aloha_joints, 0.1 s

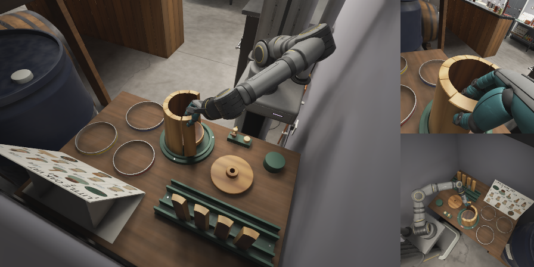R joints -45 52 -71 91 5 72 138, 469 -161 1019, 27 -39 -88, -85 -53 -3, 12, tips 11 26 104, 20 51 105, 4 52 105. Torso joints 574. Base. Camera 895 71 1557, -57 -25 -78, -42 91 2
[-0.777, 0.915, -1.234, 1.590, 0.092, 1.260, 2.400, 0.15, 0.011, 0.026, 0.104, 0.020, 0.051, 0.105, 0.004, 0.052, 0.105, 0.574, 0.000, 0.000, 0.000]

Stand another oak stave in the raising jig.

[-0.769, 0.918, -1.239, 1.599, 0.099, 1.275, 2.417, 0.00, 0.014, 0.052, 0.094, 0.018, 0.038, 0.100, 0.004, 0.039, 0.099, 0.575, 0.000, 0.000, 0.000]
